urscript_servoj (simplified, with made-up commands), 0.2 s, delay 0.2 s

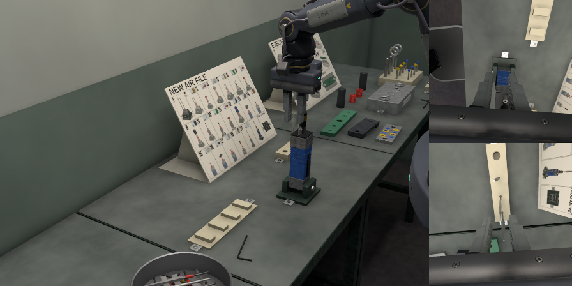R joints -6 39 -16 82 -8 57 -81, 540 -258 175, 0 5 -100, 98 -20 -1, 24. L joints -5 25 13 96 -27 68 -72, 459 156 264, -1 0 -100, 98 -19 -1, 21. Torso joints 542. Base. Camera 179 1306 721, 36 -84 -41, -92 -39 -2
right: servoj([-0.1101, 0.6876, -0.2859, 1.4398, -0.1356, 1.0004, -1.4082])
right: rq_move(200)
left: servoj([-0.0814, 0.4389, 0.2283, 1.6707, -0.4654, 1.1937, -1.2594])
left: rq_move(207)
set_torso([0.542])
set_base([0.000, 0.000, 0.0000])

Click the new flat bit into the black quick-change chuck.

right: servoj([-0.1101, 0.6882, -0.2860, 1.4412, -0.1358, 0.9984, -1.4078])
left: servoj([0.0879, 0.3898, 0.1812, 1.7074, -0.4654, 1.1303, -1.4607])
left: rq_move(116)
set_base([0.000, 0.000, 0.0001])
